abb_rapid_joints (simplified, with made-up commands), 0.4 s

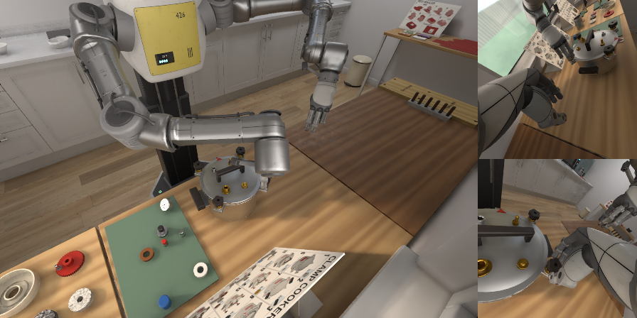R joints 68 22 -54 66 101 -85 -74, 659 10 160, -1 0 -100, -57 82 1, 31, tips 15 27 134, 26 74 135, 7 74 135, -11 43 71. L joints 71 80 -82 119 89 -35 -2, 603 273 231, 0 0 -100, -57 82 0, 32, tips 15 -27 135, 26 -74 136, 7 -75 136, -11 -43 71. Torso joints 801. Base. Camera 957 -342 703, -55 44 -71, 61 79 2
T_ROB_R: MoveAbsJ [68.0,21.9,-53.6,65.9,101.4,-85.4,-74.1], v10, fine, tool0;
T_ROB_R: g_MoveTo 31.1;
T_ROB_R: Set_thumb [14.6,26.6,134.1];
T_ROB_R: Set_index [25.7,74.1,135.2];
T_ROB_R: Set_middle [6.5,73.6,135.2];
T_ROB_R: Set_ring [-10.8,43.4,71.2];
T_ROB_L: MoveAbsJ [71.4,79.9,-82.3,118.6,89.4,-35.0,-1.9], v10, fine, tool0;
T_ROB_L: g_MoveTo 31.7;
T_ROB_L: Set_thumb [14.6,-26.7,134.5];
T_ROB_L: Set_index [25.6,-74.3,135.9];
T_ROB_L: Set_middle [7.0,-74.8,135.5];
T_ROB_L: Set_ring [-10.8,-43.4,71.4];
Set_torso [801.1];
Set_base [0.0,0.0,0.0];

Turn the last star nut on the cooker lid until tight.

T_ROB_R: MoveAbsJ [58.9,32.0,-56.4,92.6,75.7,-61.6,-15.8], v300, fine, tool0;
T_ROB_R: g_MoveTo 10.4;
T_ROB_R: Set_thumb [17.4,54.6,125.2];
T_ROB_R: Set_index [23.6,60.2,131.3];
T_ROB_R: Set_middle [6.5,62.0,130.1];
T_ROB_R: Set_ring [-10.8,43.4,66.0];
T_ROB_L: MoveAbsJ [71.3,80.0,-82.2,118.6,89.6,-34.9,-2.0], v10, fine, tool0;
T_ROB_L: g_MoveTo 31.6;
T_ROB_L: Set_thumb [14.4,-26.8,134.5];
T_ROB_L: Set_middle [7.0,-74.7,135.5];
T_ROB_L: Set_ring [-10.8,-43.4,71.5];
Set_base [-0.1,-0.1,0.0];
